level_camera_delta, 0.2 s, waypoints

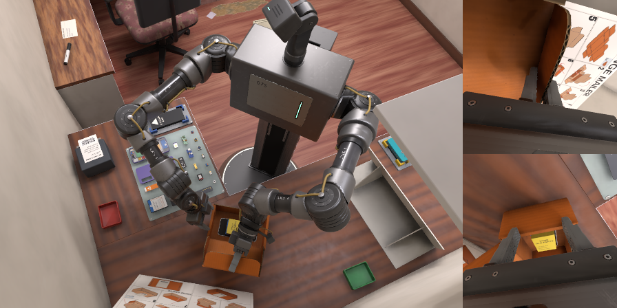R -47 1277 386, 38 92 -7, 17 0 98, 70. L 42 1203 197, -34 56 -75, -10 -82 -56, 11. Base. Camera 1352, 3 89 46, 100 -3 0

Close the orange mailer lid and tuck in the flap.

R501507501501500501501 L499501499500500500499 B500500500
